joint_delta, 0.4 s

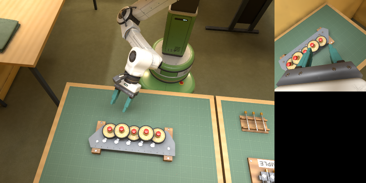R joints -88 -51 76 126 16 -80 -122, 798 -229 185, 59 -27 -76, -40 -91 0, 55. Torso joints 572. Base. Camera 1162 -89 949, -50 -9 -86, -20 98 1

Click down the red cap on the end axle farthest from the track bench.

R502499499505502496501505 B500500500
